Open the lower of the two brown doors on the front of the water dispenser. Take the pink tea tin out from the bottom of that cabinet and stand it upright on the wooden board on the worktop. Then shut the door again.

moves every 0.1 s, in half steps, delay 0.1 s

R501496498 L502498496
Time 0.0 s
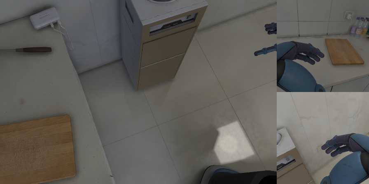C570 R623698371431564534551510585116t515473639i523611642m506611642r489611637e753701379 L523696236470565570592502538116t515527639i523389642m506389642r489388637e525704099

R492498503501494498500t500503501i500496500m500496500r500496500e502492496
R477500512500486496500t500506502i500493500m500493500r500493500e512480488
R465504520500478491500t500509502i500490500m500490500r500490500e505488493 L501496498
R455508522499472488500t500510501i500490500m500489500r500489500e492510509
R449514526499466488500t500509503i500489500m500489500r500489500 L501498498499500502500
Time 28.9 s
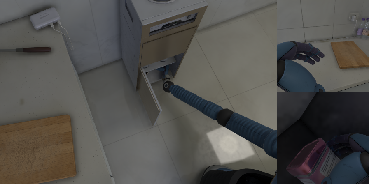C570 R550932466425508565565500576101t515486641i523604642m506600642r489599637e651871339 L521698235463570561590511542116t515527639i523389642m506389642r489388637e517719114

Rt500499500i500497500
Rt500495499i501500500m500499500
Rt500490498i500502499m500499500
hold
hold
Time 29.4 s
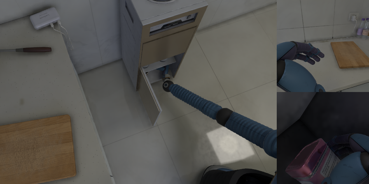C570 R550932466425508566566500575095t515487641i523598642m506598642r489598637e649870340 L521698235463570561590511542116t515527639i523389642m506389642r489388637e517719114

hold
hold
R501492498
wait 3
Rt500502502i500495500m500496500r500496500
Rt500505501i500494500m500495500r500495500
Rt500506500i500494500m500495500r500495500
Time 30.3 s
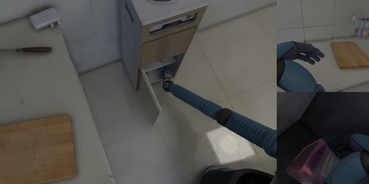C570 R550932466425508566566500575094t515486642i523595642m506595642r489596637e650871340 L521698235463570561590511542116t515527639i523389642m506389642r489388637e517719114

Rt500506499i500494500m500495500r500495500
Ri500494500m500495500r500495500
Ri500494500m500495500r500495500
Ri500500501m500495500r500495500
Rt501506503i500497500m500499500r500499500
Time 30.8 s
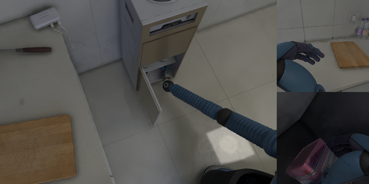C570 R550932466425508566566500575088t514486641i523589642m506590642r489589637e650871340 L521698235463570561590511542116t515527639i523389642m506389642r489388637e517719114

Rt501518507i500489499m500495499
Rt500527507i499483498m500491498r500497500
R502492496t500526503i499482498m500490498r500495500
R504486491r500494500
R505482478500502500500t501521502i499481498m500489498e521514487
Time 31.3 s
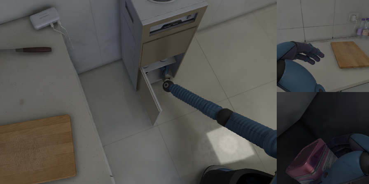C570 R551932466425509566566500575078t514496645i523588642m506589642r489589638e650871339 L521698235463570561590511542116t515527639i523389642m506389642r489388637e517719114

R506484466500504500500m500489498
R511488455500506500500t502523504r501494499
R514490447500506500500
R519488443502506501500
R520490439502506501500
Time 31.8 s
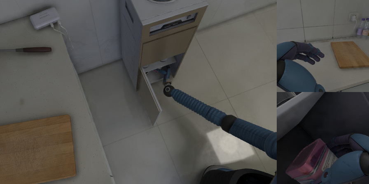C570 R553929455428509569569500572075t514498646i523588642m506588642r490589637e658878331 L521698235463570561590511542116t515527639i523389642m506389642r489388637e517719114

R524490436
R525492432
R528492431
R529492428e553522453
R534488428501496503500
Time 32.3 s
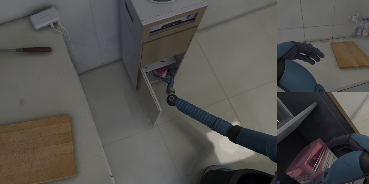C570 R560928438430509570571500571076t514497646i523588642m506588642r490589637e670886316 L521698235463570561590511542116t515527639i523389642m506389642r489388637e517719114

R537486427501494503500
R541484426500492500500
R543480427500490500500
R545478432502490501500e579502465
R543480438502492501500e572498470
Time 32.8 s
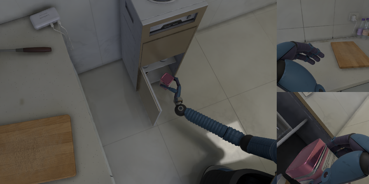C570 R570925418425509566566500575076t514497646i523588642m506588642r490589637e689890302 L521698235463570561590511542116t515527639i523389642m506389642r489388637e517720114

R533486455502494501500
R516492479
hold
hold
hold
Rt501519502r500494500
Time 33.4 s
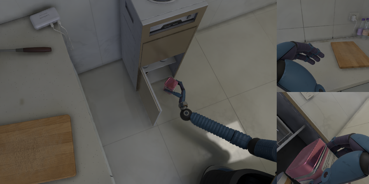C570 R575923410423509563563500577076t514497646i523588642m506588642r490589637e701890297 L521698235463570561590511542116t515527639i523389642m506389642r489388637e517719114

hold
R500498500
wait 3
R499492502 L503494499
R497484501e491494492 L505484498e492508509
R497474503499500502500e484486482 L507474499e488506519
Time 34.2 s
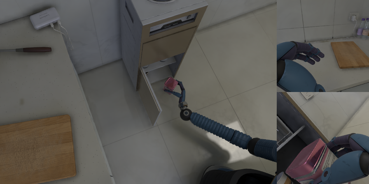C570 R575923410423509563563500577079t514494645i523588642m506588642r489589638e701890297 L521698235463570561590511542116t515527639i523389642m506389642r489388637e517719114

R495464502e480474480 L507466499501500503500e491494516
R497460501e481464483 L505462498e498482505
R498454499502500501500e483456484 L505454498e504472502
R500448500e484452482 L505450498e503468503
R502444501e485452480 L503444499e501468507
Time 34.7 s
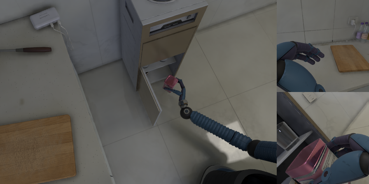C570 R574915411423508563563501577079t514494645i523588642m506588642r489589638e696883293 L522690234462570561590512542116t515527639i523389642m506389642r489388637e517715117

R500446500e485452485 L502446501e501470507
R500450500e486452487 L502452501e502470505
R501454498e489452491 L502456501e504472502
R500458500e489450495 L503458499e504472500
R500458500e489450495 L503456499e505472498
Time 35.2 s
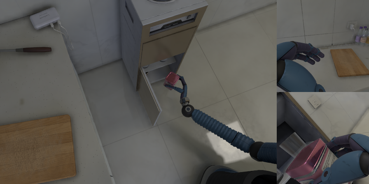C570 R574900411423507563563500577079t514494645i523588642m506588642r489589638e693870289 L523675234463570561590512542116t515527639i523389642m506389642r489388637e518705118

R502454501e490450493 L503456499e504470500
R503456499t502522504m500491499r500495500e490450493 L503456499e504470500
R500456500e489450495 L502456501e504470502
R500456500e491450496 L502456501e504472500
R503458499e493450497 L502458501e504472500
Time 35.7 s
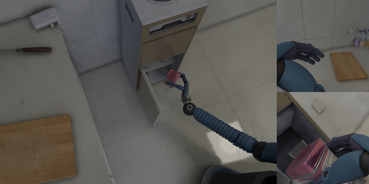C570 R574889411423507563563500578077t514496645i523588642m506588643r489589638e691856287 L523664234463570561590512542116t515527639i523389642m506389642r489388637e520695118

R503456499e491450496 L503456499e504472500
R502454501e491450496 L502458501e504472500
R502458501e490450498 L502458501e504472500
R503458499e493452497 L502456501e504472502
R501456498e493452497 L502456501e504472502
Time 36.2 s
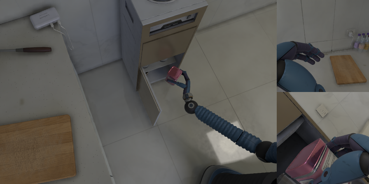C570 R574878411423507563563500577077t515496645i523588642m506588643r489589638e690843285 L523653234463570561590512542116t515527639i523389642m506389642r489388637e521686119

R501456498e491452496 L500456500e503474503
R503458499e490452498 L500458500e504474502
R503458499e493452497 L502458501e504472502
R503456499e493454497 L502458501e505472504
R503456499e491454496 L502456501e503472503
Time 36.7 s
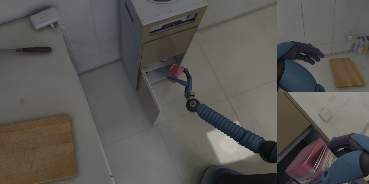C570 R574867411423507563563500578077t515496645i523588642m506588643r489589638e688831284 L522642234463570561590512542116t515527639i523389642m506389642r489388637e523677119

R502458501e490454498 L502458501e504474502
R502460501e492454499 L503460499e504474502
R503460499e493456497 L501460498e504474502
R503460499t500519502m500490498r500494499e492456494 L500460500e504472502
R503458499498500499500e492456494 L502458501e504470502
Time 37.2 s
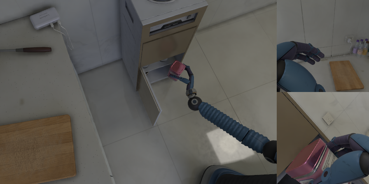C570 R574857411423507563563500577077t515496645i523588642m506588643r489589638e687819283 L522632234463570561590512542116t515527639i523389642m506389642r489388637e524669120

R503458499e492456494 L502460501e503472503
R503460499e491456496 L502460501e503472503
R503466499e490456498 L502466501498500499500e504474502
R503472499i499482498m500491499r501495500e488454501 L502472501e503476497
R503480499e489468500 L502480501e503486497
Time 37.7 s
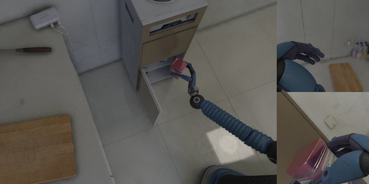C570 R575848410423508563563501577081t514493644i523588642m506588643r489589638e685807281 L522623234463570561590512542116t515527639i523389642m506389642r489388637e525660121

R503486499501500498500e491484496 L502490501501500498500e501496498
R504496500e492498494 Le499506502
R500494500
hold
Rt502522504m500490498r500495499 L504492500
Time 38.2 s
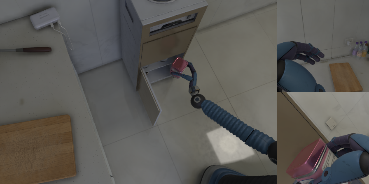C570 R575846410423509563563500578080t514493644i523588643m506589643r489589638e683803280 L521621235464571561590511542116t515527639i523389642m506389642r489388637e525658120

hold
R497482497
R488458488500498500500
R478432480
R472412475499496502500e499502473
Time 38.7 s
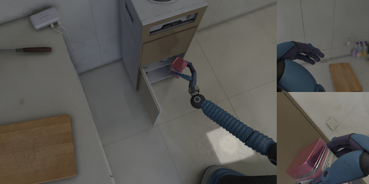C570 R575844409423509563563500578078t514496645i523588643m506589643r489589638e683803277 L521621235464571561590511542116t515527639i523389642m506389642r489388637e525658120

R467402470501496503500e522504499 L503496499
R466398468502496501500e535504520
R464396467500496500500e538502534
R462394468500494500500e538498552
R462396466502494501500e539494570
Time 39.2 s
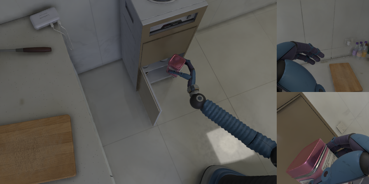C570 R565818401421509560560500580078t514496645i523588643m506589643r489589638e688804276 L521621235464571561590511542116t515527639i523389642m506389642r489388637e525658120

R461398463502494501500e536490583
R458400462499494502500e526484590
R454402460500492500500e507482579
R453404458502492501500e487486553
R451406457502492501500e474488539
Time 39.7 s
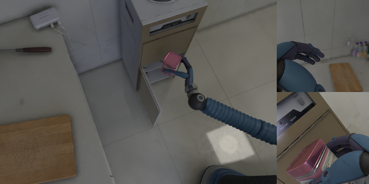C570 R553792391418509556556501583077t514496645i523588643m506589643r489589638e695801295 L521621235464571561590511542116t515527639i523389642m506389642r489388637e525658120

R448408453500492500500e462492523
R447412453500492500500e453494508
R444414449502492501500e445494500
R443416446502492501500e446488513
R439420445499492502500e448480534
